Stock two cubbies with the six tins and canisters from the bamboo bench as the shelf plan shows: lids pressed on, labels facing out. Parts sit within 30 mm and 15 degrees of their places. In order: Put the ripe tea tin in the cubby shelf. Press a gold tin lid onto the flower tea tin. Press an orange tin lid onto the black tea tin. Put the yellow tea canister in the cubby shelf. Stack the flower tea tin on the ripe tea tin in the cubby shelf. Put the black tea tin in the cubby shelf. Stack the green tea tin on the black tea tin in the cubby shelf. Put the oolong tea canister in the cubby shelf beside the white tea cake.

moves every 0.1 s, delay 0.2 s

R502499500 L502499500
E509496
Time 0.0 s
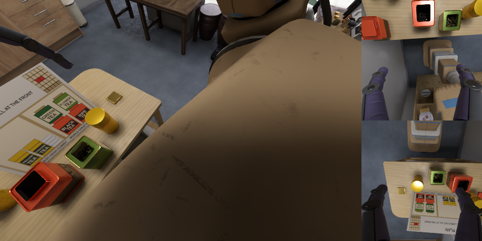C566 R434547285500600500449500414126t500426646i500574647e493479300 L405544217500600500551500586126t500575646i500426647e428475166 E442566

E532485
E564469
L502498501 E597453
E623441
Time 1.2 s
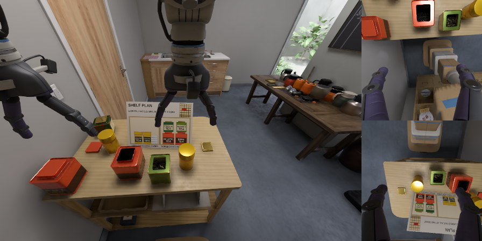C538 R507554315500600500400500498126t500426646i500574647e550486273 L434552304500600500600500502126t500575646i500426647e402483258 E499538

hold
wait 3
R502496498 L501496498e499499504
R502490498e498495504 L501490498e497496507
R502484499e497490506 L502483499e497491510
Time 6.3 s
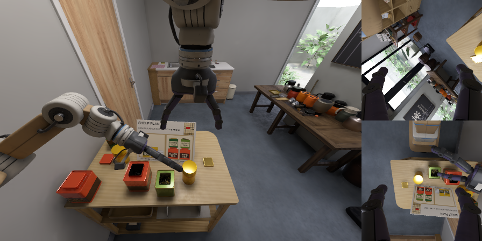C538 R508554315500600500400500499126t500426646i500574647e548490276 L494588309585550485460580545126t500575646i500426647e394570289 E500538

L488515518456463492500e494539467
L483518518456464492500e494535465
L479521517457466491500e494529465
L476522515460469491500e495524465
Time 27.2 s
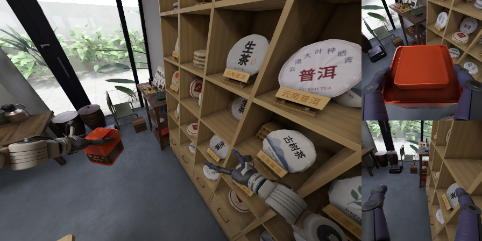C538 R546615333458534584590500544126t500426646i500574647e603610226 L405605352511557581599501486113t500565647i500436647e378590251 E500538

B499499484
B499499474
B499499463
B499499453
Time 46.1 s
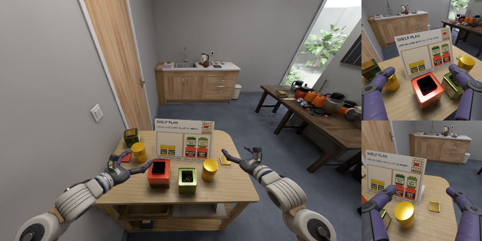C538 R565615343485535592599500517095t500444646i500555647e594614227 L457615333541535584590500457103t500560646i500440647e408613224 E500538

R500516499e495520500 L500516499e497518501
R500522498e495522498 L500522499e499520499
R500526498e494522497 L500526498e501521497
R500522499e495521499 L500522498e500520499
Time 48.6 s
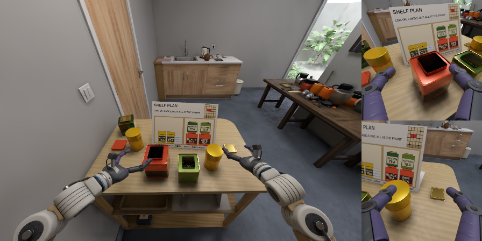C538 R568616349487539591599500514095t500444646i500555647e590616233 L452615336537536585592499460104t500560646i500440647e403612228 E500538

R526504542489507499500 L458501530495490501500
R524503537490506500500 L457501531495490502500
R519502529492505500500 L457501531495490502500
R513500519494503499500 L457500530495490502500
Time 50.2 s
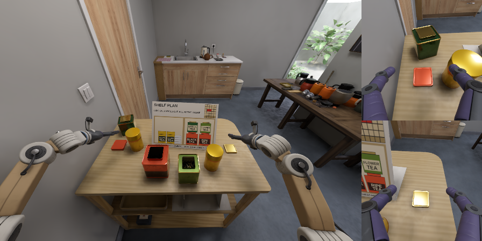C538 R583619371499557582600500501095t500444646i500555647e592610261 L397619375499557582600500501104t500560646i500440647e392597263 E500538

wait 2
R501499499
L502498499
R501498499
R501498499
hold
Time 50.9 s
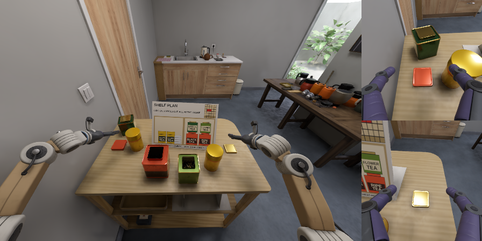C538 R583619371499557582600500501095t500444646i500555647e592609261 L398619376499557582600500501104t500560646i500440647e392598264 E500538

R500502500 L500501499
R500507502 L500507501
R501516505e506498500 L500516505e502499503
R501526508500500501500e506498501 L500526510
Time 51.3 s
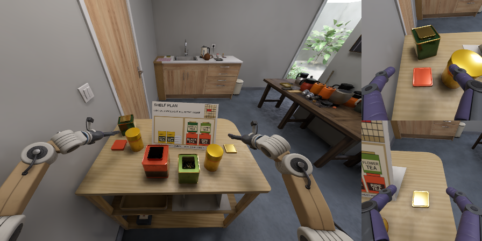C538 R583622372499557582600500501095t500444646i500555647e592609261 L398621376499557582600500501104t500560646i500440647e392598264 E500538

R501537511e502498503 L500535514
R501544514e497498506 L501542516500501500500
R500546514e493498509 L500545515
R500545511e491498511 L500544512
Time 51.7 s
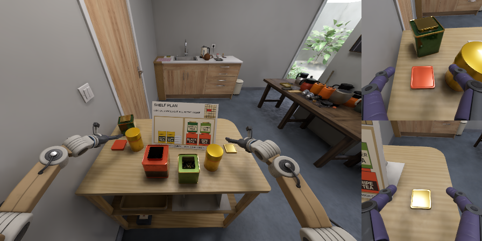C538 R583637377499558582600501501095t500444646i500555647e593609262 L397636382500558582600500500104t500560646i500440647e396598267 E500538

R500538506e491497510 L500538508
R499531502e492498509 L501531504
R500524500e493498508 L501524500
R501517499e494498507 L501517499
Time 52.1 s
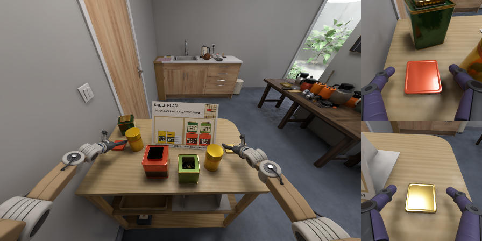C538 R583654381498558582600500502095t500444646i500555647e590608266 L397653387500558582600500500104t500560646i500440647e403597274 E500538

R500511498e495497506 L501511499
R499507498e497498505 L501507498
hold
R500499499 L501499497500500501500
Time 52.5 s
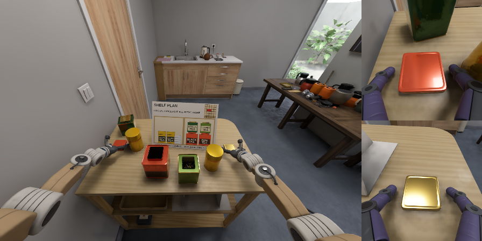C538 R583661381499557582600500502095t500444646i500555647e588608267 L397660387500557582600500500104t500560646i500440647e406596278 E500538

hold
hold
hold
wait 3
L500497498
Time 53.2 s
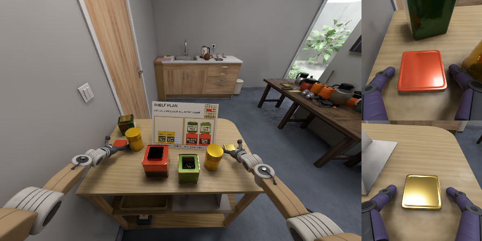C538 R583661381499558582600500501095t500444646i500555647e588607267 L397660387500558582600500500104t500560646i500440647e406596278 E500538

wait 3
Rt500507500i500495500 Lt500493500i500505500
hold
Ri500495500 Li500505500
Ri500495500 Li500505500
Ri500495500 Li500505500
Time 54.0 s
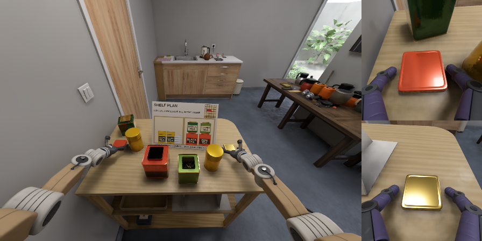C538 R583661381499558582600500501085t500450646i500551646e588608267 L397660387500558582600500500093t500554646i500444647e406596278 E500538

Rt500496500i500495500 Li500505500
Ri500495500 Lt500498500i500505500
Rt500496500i500495500 Lt500497500i500505500
Ri500495500 Lt500496500i500505500
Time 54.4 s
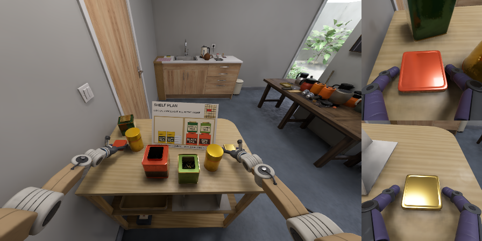C538 R583661381499558582600500501082t500448646i500546646e588608267 L397660387500558582600500500087t500553646i500450646e406596278 E500538

Ri500495500 Lt500497500i500505500
Ri500495500 Lt500497500i500505500
Ri500495500 Li500507500
Ri500495500 Lt500485499i500523497
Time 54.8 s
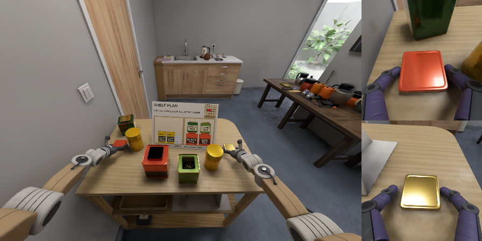C538 R583661381499558582600500501078t500446646i500541646e588608267 L397660387500558582600500500080t500550646i500454646e406596278 E500538

Ri500495500 Lt500474497i500538492
Ri500495500 Lt500470495i500542489
Ri500495500 Lt500468495i500543488
Ri500495500 Lt500467495i500543488
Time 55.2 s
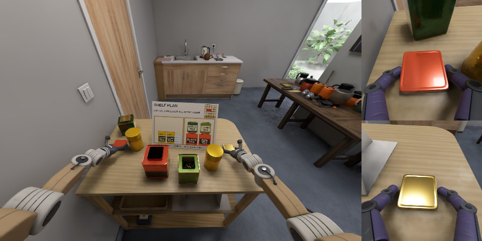C538 R583661381499558582600500501074t500446646i500536647e588608267 L397660387500558582600500500075t500549646i500457646e406596278 E500538

Ri500495500
Ri500495500
Ri500495500
Rt500511500i500493499
Rt500523499i500478494
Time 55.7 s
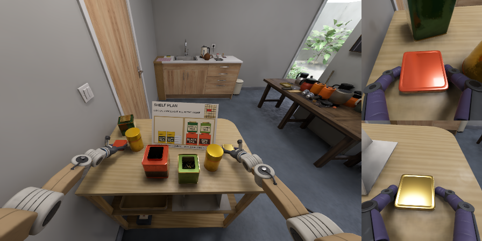C538 R583661381499558582600500501070t500445646i500531647e588608267 L397660387500558582600500500075t500548646i500456646e406596278 E500538

Rt500533496i500465486
Rt500533495i500460483
R501497499t500533495i500458482 L501496498
R501494499 L501493498
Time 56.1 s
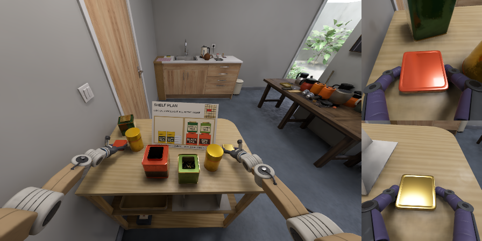C538 R583661381499558582600500501065t500450646i500532647e588608267 L397660387500558582600500500075t500548646i500456646e406596278 E500538

R501487499 L501486498
R500477499i500459483 L501476499
R500466498 L501466498
R501456498 L501455499
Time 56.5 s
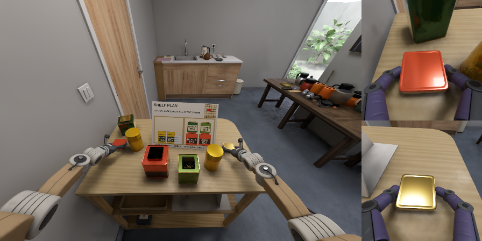C538 R583654381499558582600500501065t500451646i500532647e589608266 L397653387500558582600501500075t500548646i500456646e404597275 E500538

R501449499 L501448499
R501446500e506494507 L500446499e486491500
R500448500e505493510 L503448497e488490502
R500453500 L509453494500501499500
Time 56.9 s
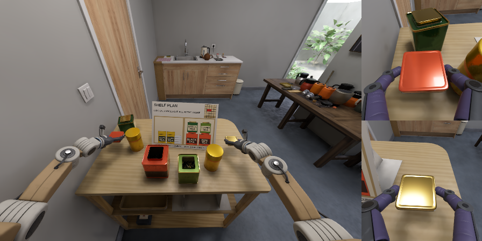C538 R583632381499557582600500501065t500451646i500532647e592607265 L397631386499557582600501500075t500548646i500456646e398597271 E500538

R501463499 L517463489500503499500
R501474500 L527474483500504500500
R500485499 L537484477500505500500
R500493499 L544492473500506499500
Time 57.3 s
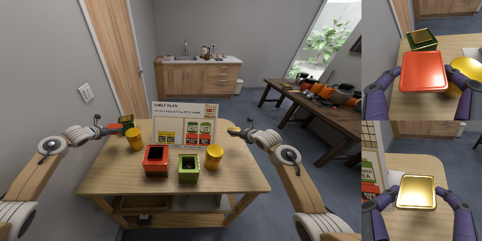C538 R583619381499557582600500501065t500451646i500532647e592606269 L406618381502557582600501497075t500548646i500456646e396596269 E500538

L548497471500506499500e508513488
L547498471500506500500
L547499471500506500500
L547499471499506499500
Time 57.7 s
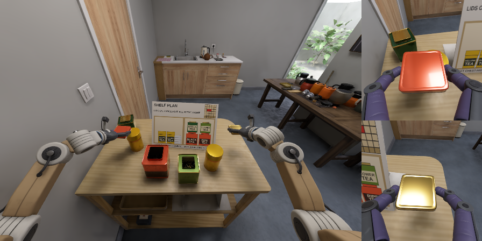C538 R583618381499558582600500501065t500451646i500532647e591605270 L423616370508557582599501489075t500548646i500456646e399602263 E500538

L544499474499506499500
L536498478500505500500e510507495
L526499483500504500500e506504497
L516499489e504502499
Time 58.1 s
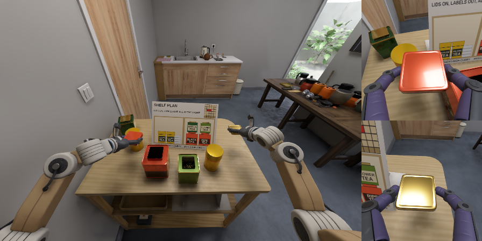C538 R583618381499558582600500501065t500451646i500532647e591605270 L443616359515557581598501481075t500548646i500456646e404607260 E500538

L508499495
hold
L501499499500501500500
hold
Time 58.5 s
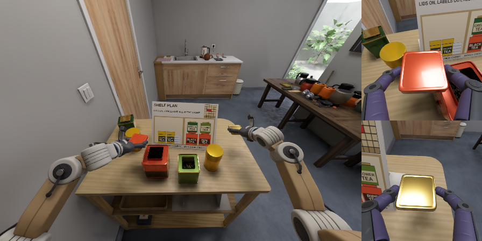C538 R583618381499558582600500501065t500451646i500532647e591605270 L446616357516557580598500480075t500548646i500456646e405608259 E500538

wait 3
L499499499
R499498498
hold
R500498499
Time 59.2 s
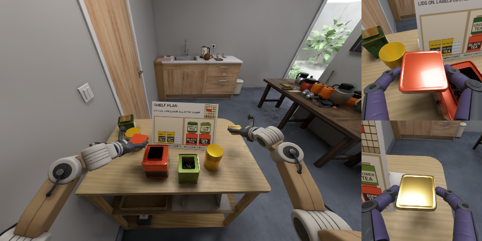C538 R583618381499558582600500501065t500451646i500532647e591605270 L446617357517557580598500479075t500548646i500456646e405608259 E500538

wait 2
B498494503
B493484509
B489474516
B485465522
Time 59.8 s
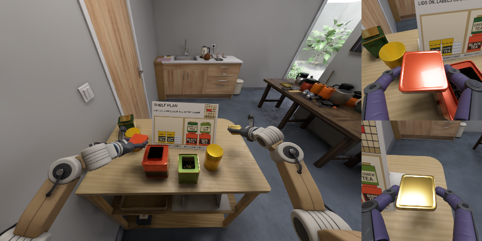C538 R583618381499558582600500501065t500451646i500532647e592605269 L446617357517558580598500479075t500548646i500456646e407607258 E500538

B482458526
L500499499 B480452530
B479449532
B479450531
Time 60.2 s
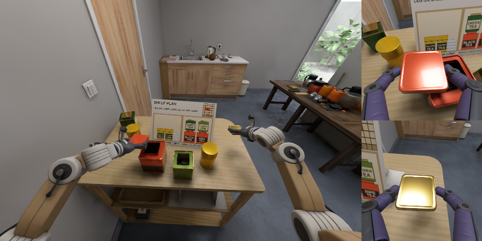C538 R583618381499558582600500501065t500451646i500532647e594605270 L446617357517557580598500479075t500548646i500456646e408608256 E500538

B481453529
B482457527
B485466521
B489475515
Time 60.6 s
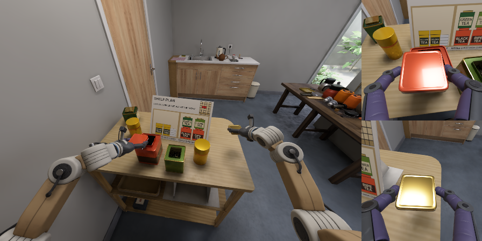C538 R582618381498558582600501501065t500451646i500532647e590605270 L446617357517557580598501479075t500548646i500456646e404608259 E500538

B494485509
hold
hold
hold
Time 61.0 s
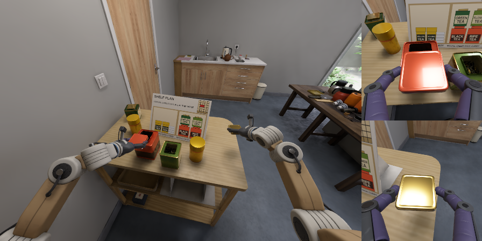C538 R582618382498558582600501502065t500451646i500532647e590605271 L445617357517557580598501479075t500548646i500456646e404607259 E500538

hold
hold
hold
hold
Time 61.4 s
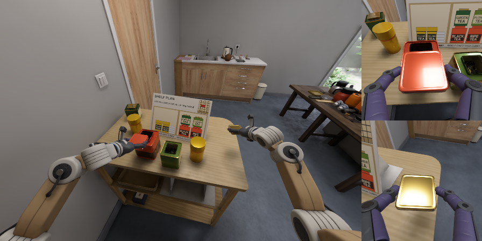C538 R583618381499558582600500501065t500451646i500532647e591605270 L446617357517557580598500479075t500548646i500456646e405608259 E500538

hold
L500499503
L501500509
L503502517500499500500
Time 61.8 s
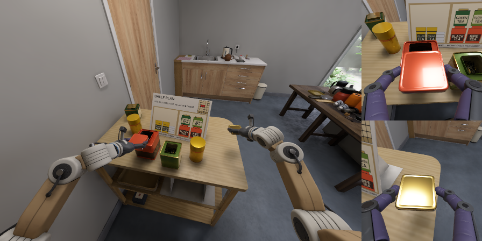C538 R583618381499558582600500501065t500451646i500532647e591605270 L446617358517557580598500479075t500548646i500456646e405607259 E500538

L504503525
L504504528
L504506528501499500500
L504506523
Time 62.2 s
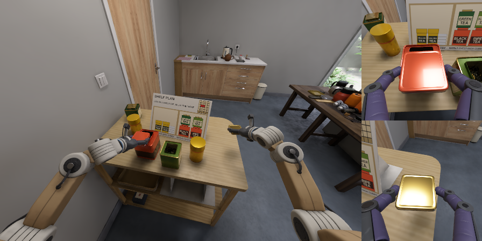C538 R583618381499558582600500501065t500451646i500532647e591605270 L447619366516558580598500480075t500548646i500456646e408605266 E500538

L503506516
L502505510e501495509
L501503505
L500502501
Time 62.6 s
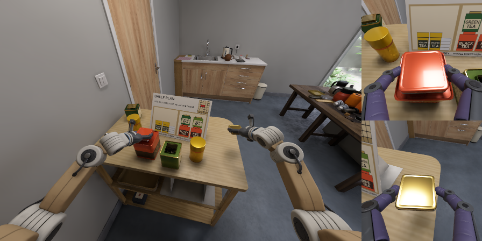C538 R583618381499558582600500501065t500451646i500532647e591605270 L449622376515557580598501481075t500548646i500456646e409603271 E500538

L500500500
hold
hold
hold
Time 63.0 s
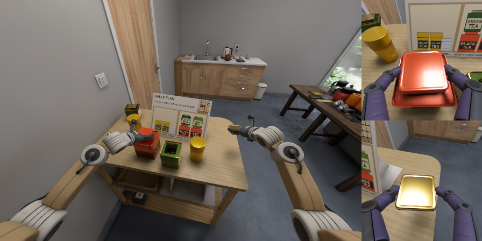C538 R583618381499558582600500501065t500451646i500532647e591605270 L449623377515557581598501481075t500548646i500456646e409603271 E500538

hold
L500499499
L500500499
L500501499
L500503498
L500504498
L499504499
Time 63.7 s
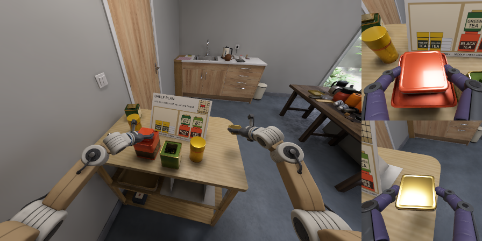C538 R583618381499558582600500501065t500451646i500532647e591605270 L449624377515557581598501481075t500548646i500456646e409603271 E500538

L500498499
hold
hold
hold
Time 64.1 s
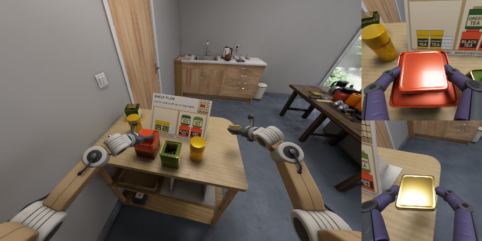C538 R583618381499558582600500501065t500451646i500532647e591605270 L449625377515557581598501481075t500548646i500456646e409603271 E500538

hold
hold
L500496498
L500494498
L499491496
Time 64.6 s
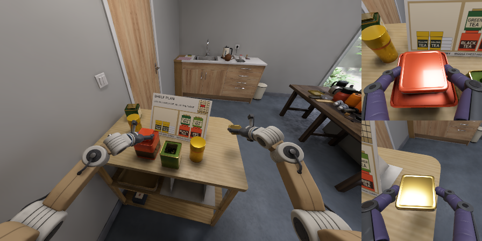C538 R583618381499558582600500501065t500451646i500532647e591605270 L449624377515557581598501481075t500548646i500456646e409603271 E500538

L498489492
L496488485499501500500
L495489478
L494491472
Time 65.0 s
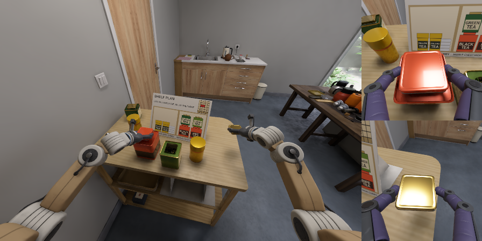C538 R583618381499558582600500501065t500451646i500532647e591605270 L448620374516558580598500480075t500548646i500456646e409604269 E500538

L493493469e492507482
L493494471e492505484
L495496477
L497497484
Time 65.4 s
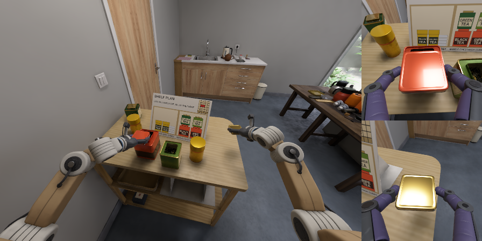C538 R583618381499558582600501501065t500451646i500532647e591605270 L446617362516558580598500480075t500548646i500456646e406607262 E500538

L498498491
L499499496500501500500
L500499498
hold
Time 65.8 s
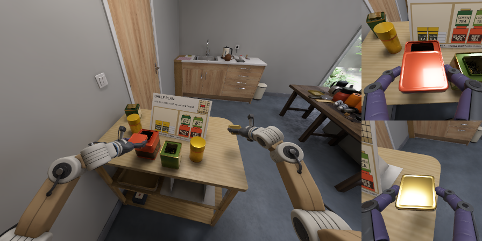C538 R583618381499558582600500501065t500451646i500532647e591605270 L445617357517558580598500479075t500548646i500456646e406608259 E500538

hold
L501499503
L502500509
L504502518500499500500
L506503524
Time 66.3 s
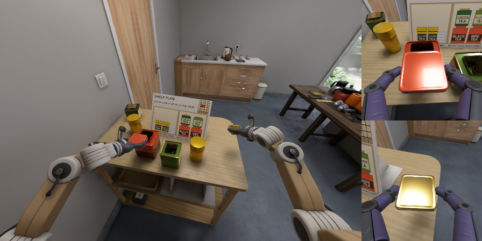C538 R583618381499558582600500501065t500451646i500532647e591605270 L445617359517558580598500479075t500548646i500456646e406607260 E500538

L506504528
L506505527
L505506521
L503506516e502493512
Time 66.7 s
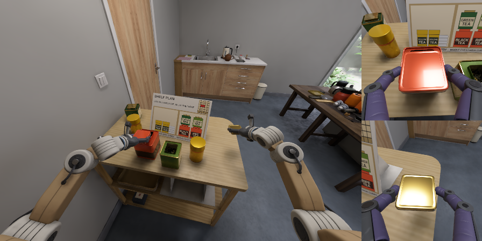C538 R583618381499558582600500501065t500451646i500532647e591605270 L447619370516558580598500480075t500548646i500456646e409605268 E500538

L502505510e500495508
L501503505
hold
L500499499
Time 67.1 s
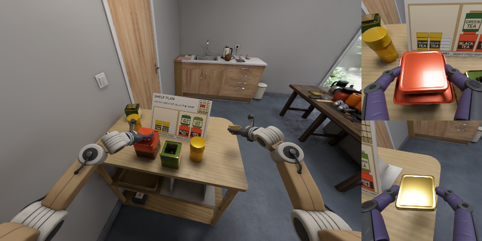C538 R583618381499558582600500501065t500451646i500532647e591605270 L449623377516558580598500480075t500548646i500456646e410603271 E500538

L500499499
hold
hold
hold
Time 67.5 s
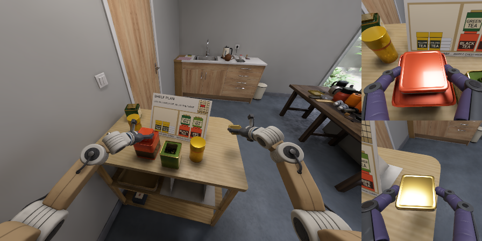C538 R583618381499558582600500501065t500451646i500532647e591605270 L449623377516558580598500480075t500548646i500456646e410603271 E500538

L500499499501499500500
hold
L499499498
L499501498
L499502499
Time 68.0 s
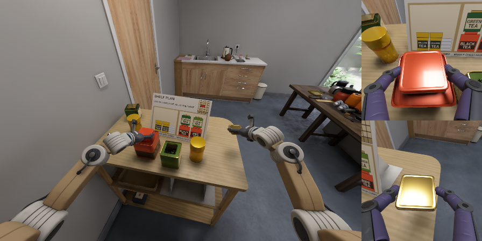C538 R583618381499558582600500501065t500451646i500532647e591605270 L449623377515557581598501481075t500548646i500456646e410603271 E500538

L499504499
L500504499
L500504498
L500504499
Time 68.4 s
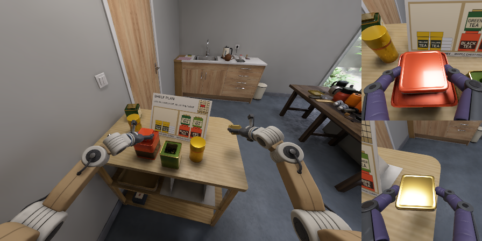C538 R583618381499558582600500501065t500451646i500532647e591605270 L449625377515557581598500481075t500548646i500456646e410603270 E500538

L500504499
hold
L500500498
hold
